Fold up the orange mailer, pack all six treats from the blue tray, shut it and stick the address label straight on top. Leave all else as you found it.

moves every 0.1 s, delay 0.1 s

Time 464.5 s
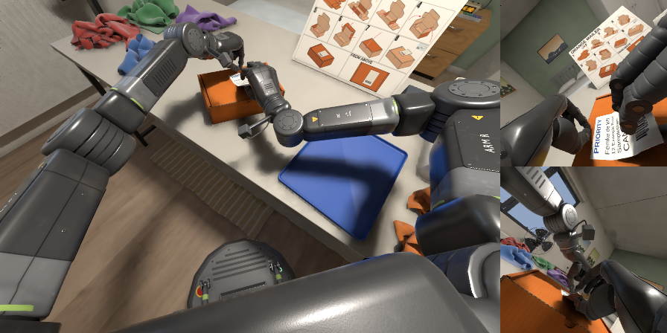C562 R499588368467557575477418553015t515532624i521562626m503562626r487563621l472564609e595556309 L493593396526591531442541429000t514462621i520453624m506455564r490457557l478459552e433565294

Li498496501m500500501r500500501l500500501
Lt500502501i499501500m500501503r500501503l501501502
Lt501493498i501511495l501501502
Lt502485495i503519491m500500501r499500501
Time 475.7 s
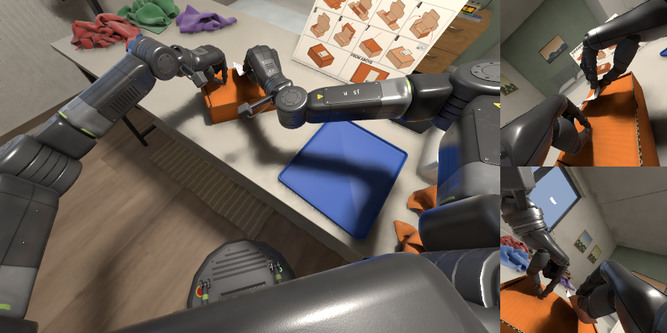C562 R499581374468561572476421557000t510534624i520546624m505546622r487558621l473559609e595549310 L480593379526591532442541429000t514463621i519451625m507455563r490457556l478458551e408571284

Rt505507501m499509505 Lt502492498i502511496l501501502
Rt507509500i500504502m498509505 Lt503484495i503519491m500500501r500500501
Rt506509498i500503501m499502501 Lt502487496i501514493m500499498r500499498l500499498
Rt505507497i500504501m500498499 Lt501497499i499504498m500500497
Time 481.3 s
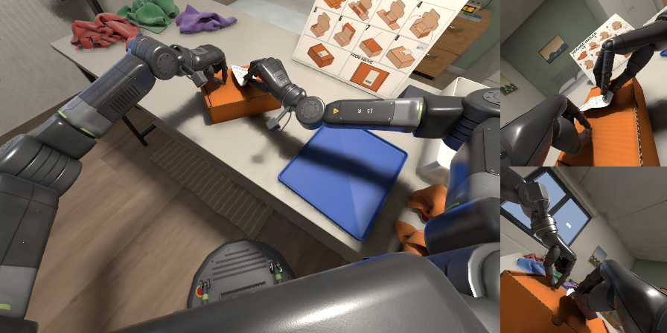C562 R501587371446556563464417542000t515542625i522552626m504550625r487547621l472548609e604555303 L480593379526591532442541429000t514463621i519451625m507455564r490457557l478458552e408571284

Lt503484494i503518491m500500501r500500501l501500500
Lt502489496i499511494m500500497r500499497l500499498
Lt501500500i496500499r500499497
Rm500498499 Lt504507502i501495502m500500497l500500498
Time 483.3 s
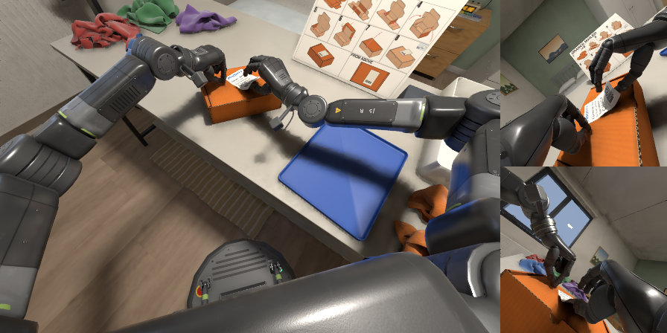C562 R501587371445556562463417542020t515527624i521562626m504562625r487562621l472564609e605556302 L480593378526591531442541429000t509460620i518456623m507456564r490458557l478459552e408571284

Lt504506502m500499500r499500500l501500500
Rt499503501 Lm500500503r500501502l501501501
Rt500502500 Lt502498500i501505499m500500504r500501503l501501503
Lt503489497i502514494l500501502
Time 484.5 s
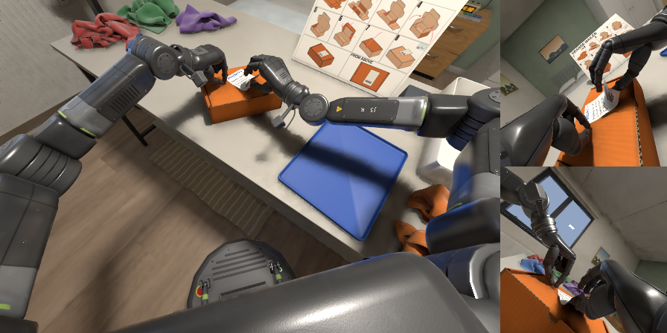C562 R502587372444556561462417542014t517532624i521562626m504562625r487562621l472564609e606554302 L480593378526591532442541429000t513464621i519450624m507455564r490458558l478458552e408571285

R503499503t497498500 Lt503484494i503519491m499500500r500499500l500501500
Rt499500500 Lt503486495i503515492m500499498r500499498l500499498
Rt500501500 Lt502495498i502506497m500500497l500499498
Lt502505501i501497501m500500497r500499498l500499498
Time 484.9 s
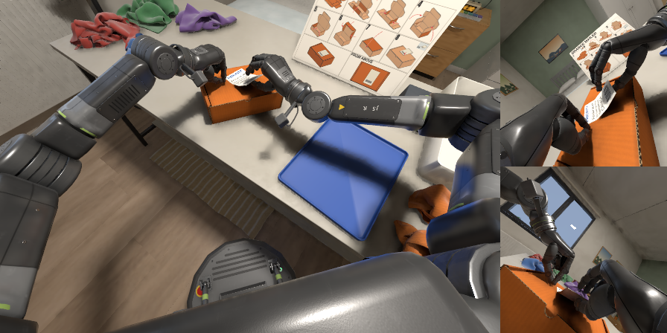C562 R503587373444557559461418542016t515531624i521562626m504562625r487562621l472564609e606554301 L480593378526591531442541429000t512462621i518454623m506456565r490457558l478459552e407571284

Li502496502m500500499r500500499l500500499
Lt501505501i500497501m500500502r500501501l500501501
Lt502497500i501505498m500500504r500501503l501501503
Lt502488497i501515493m500500503r500501502l501501502
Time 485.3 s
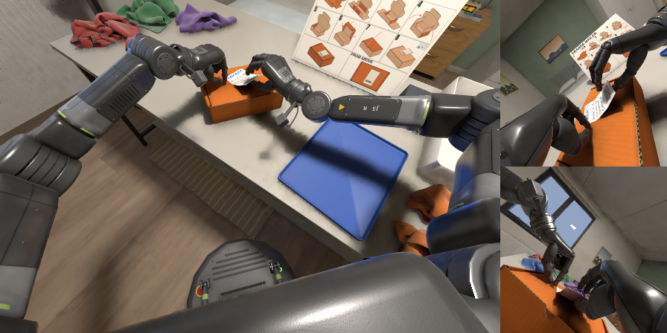C562 R503587373444557560461418542015t515532624i521562626m504562625r487562621l472564609e606554301 L480593378526591532442541429000t513464621i519450625m506456564r490458557l478459552e407571284

Lt503484494i503518491m500499500r499500500l501500500
Lt502489496i502512494m500500497r499499497l500499498
Lt502499499i502503499m500500497
Lt502505501i501496501m500500497l500499498
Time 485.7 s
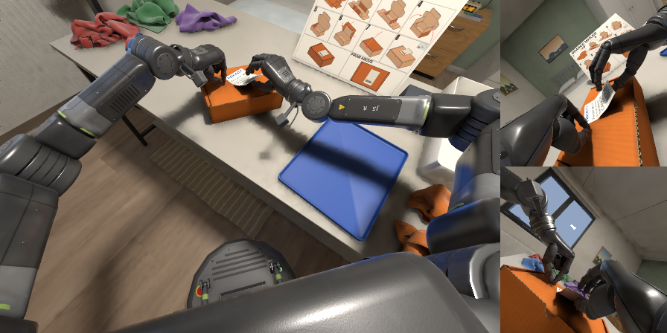C562 R503587373444557560461418542015t515532624i521562626m504562625r487562621l472564609e606554301 L480593378526591531442541429000t512462621i517454623m506455564r490458557l478459552e407571284

Li501497501m500500501r500500501l500500501
Lt501504501m500500503r500501502
Lt501498500i501505499m500501504r500501503l501501503
Lt502489497i502514494m500500502
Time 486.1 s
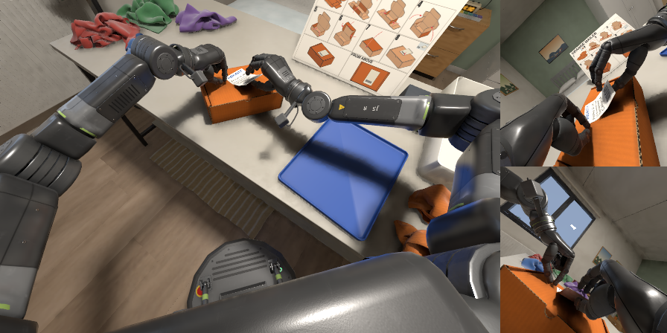C562 R503587373444557560461418542015t515532624i521562626m504562625r487562621l472564609e606554301 L480593378526591532442541429000t514464621i518450625m506456565r490458558l478459552e408571284

Lt503483495i503519491m500500499r500500499l501500500
Lt502489497i502512494m500500497r500499497l500499498
Lt502498500i502503499m500500497
Rt500505500i500493500m500495500r500496500l500495500 Lt502505501i501497501m500500497r500499497l500499498
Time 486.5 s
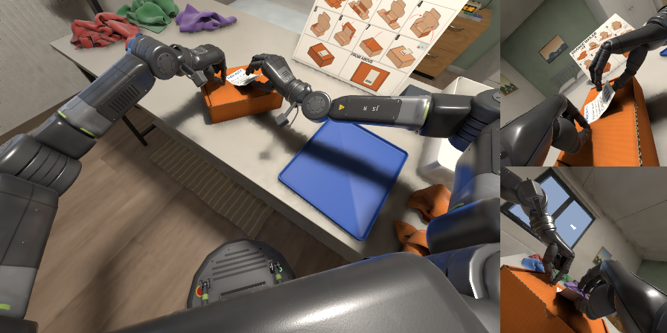C562 R503587373444557560461418542015t515532624i521562626m504562625r487562621l472564609e606554301 L480593378526591531442541429000t512462621i517454624m506456564r490458557l478459552e407571284

Li501497501m500499500r500499500l501500500
Rt500505500i500493499m500495500r500496500l500495500 Lm500500503r500501502l501501502
Rt500505500i500493499m500495500r500496500l500494500 Lt502496499i502507497m500500504r500501503
Rt500505500m500495500r500496500l500495500 Lt503487495i503516492m500500502
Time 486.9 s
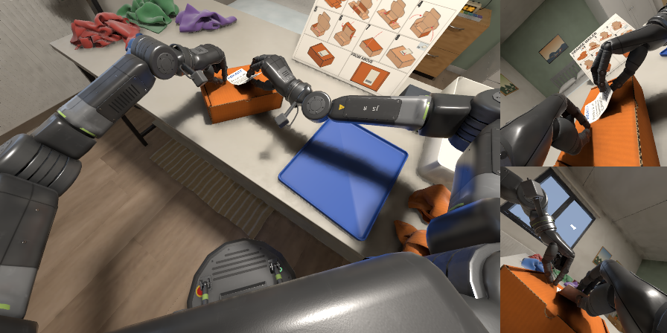C562 R503587373444557560461418542003t515537624i521555626m504556625r487558621l472558609e606554301 L480593378526591532442541429000t514463621i518450625m506456565r490458558l479459552e408571284

Rt500505500m500495500r500496500l500495500 Lt503484494i503518491m500500499r500500499l500500499
Rt500503499m500500499r500493500l500495500 Lt502493498i502508497m500500497r500499497l500499498
Rt501508496i499495498m500499498r500493500 Lt502502501i502499501
Rt501513495i499493497m500498498 Lt502505501i501496501m500499498
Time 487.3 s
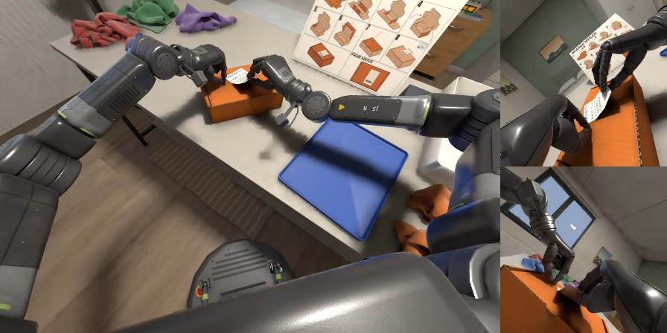C562 R503587373444557560461418542000t515539625i521552626m504553625r487551622l472552610e606554301 L480593378526591531442541429000t513462621i520454624m506456564r490458557l478459552e407571284

Rt502514495i499493497m500496499 Lt501505501i498497501m500500501r500500501l500500501
Ri499493497m500496499l501499500 Lt501501500i499502499m500501503r500501503l501501502
Ri499492497 Lt501491498i501512495m500501503
Lt503484494i503519490m500500501r500500501
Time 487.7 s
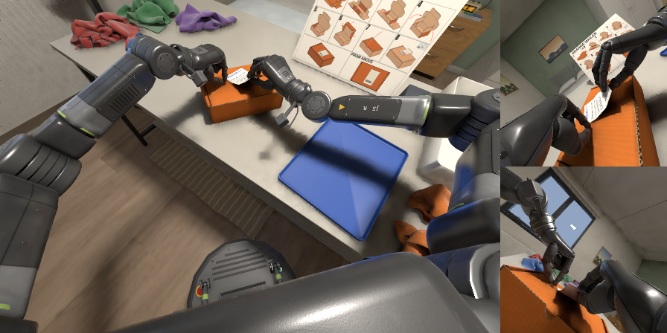C562 R503587373444557560461418542000t515541624i521552625m504553625r487548621l472550610e606554301 L480593378526591532442541429000t514463621i519452624m506456565r490458558l479459553e407571284

Rm501496498 Lm500499498r500499498l500499499
R499498500t501512496 Lt502495498i500507497m500500497l500500498
R496493502499500499500 Lt503504501i501498501m500500497r500499497l500499498
R493487505497500497500 Lt502506502i500496502m500500499r500500499
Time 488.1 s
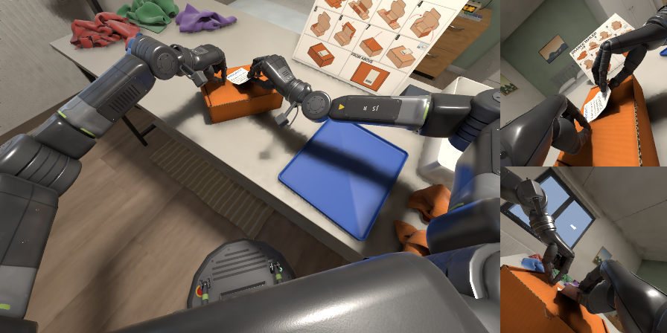C562 R503587373444558559461418542000t515541624i521552625m504553625r487548621l473549609e606554301 L480593378526591531442541429000t512461621i520454624m506456564r490457557l478459552e407571284

R491485507496500496500 Lm500500502r500501501l500500501
R491486507496500496500 Lt501504501m500500503r500501503l500501502
R492487506496500496500 Lt502494498i501509496m500500504l501501503
R494486505497500497500 Lt503485495i503518491m500500501l501500501
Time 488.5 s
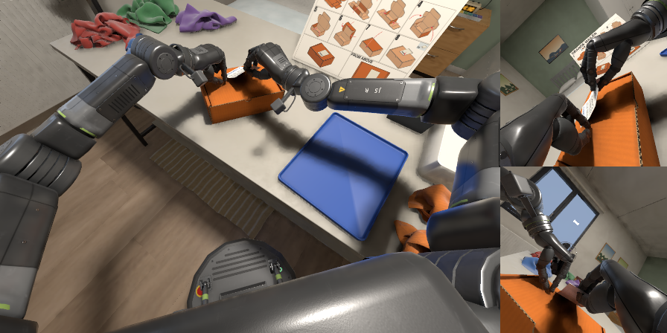C562 R500582376447563556457423546000t515541624i521552625m504553625r487548621l473549609e604549304 L480593378526591532442541429000t514464621i518451625m506456565r490458558l478459553e408571284

R495486504498501498500 Lt503484494i503518490m500500499r500499499l500500499
R496489502499503498500 Lt502493498i502507496m500500497r500499497
R496492500500508499500 Lt502503501i501498501l500499498
R497496497501511500500e487485507 Lt501505501i500496501m500499498
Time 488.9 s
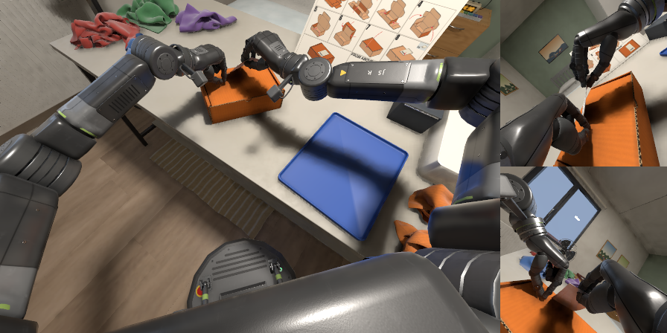C562 R498578378450567556456425550000t515541624i521552625m504553625r487548621l473549609e601542305 L480593378526591531442541429000t513462621i520454623m506456564r490457557l478459552e407571284

R498498496501513501500e487489507 Lt501505501i498497501m500500501r500501501l501500501
R498498496501514501500 Lt501499500i500504499m500500503r500501503l501501502
R499502494501514500500 Lt502490497i502513495
R499503492502514500500 Lt503483494i503519490m500500501r499500500
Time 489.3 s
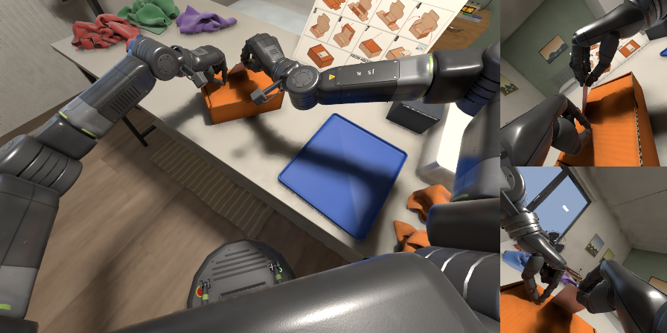C562 R498578378461565565467424556000t515541624i521552625m504553625r487548621l473549609e596538308 L480593379526591532442541429000t514463621i519452625m506456566r490458559l479459553e408571285

R499503492502513501500 Lt502489497i499512494m500500497r499499497l500499498
R499503492502512501500 Lt501499501i496500500
R499501495502508500500 Lt503506502i500496502
Li501496501m500500501r500500501l500500501
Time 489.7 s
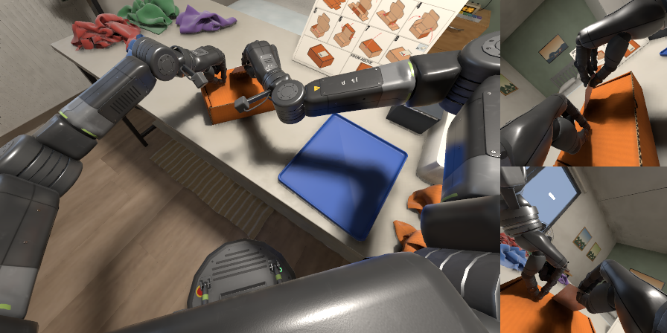C562 R499579375472563572478422559000t515541624i521552625m504553625r487548621l473549609e591540311 L480593379526591531442541429000t510461621i518453624m506456563r490457556l478458551e408572284

Lt503506502i500494502m500501511r500502510l500503508
R500499499 Lt502504502
hold
R501502497t501509496i500493497m500497498e501500500 Lt502502501
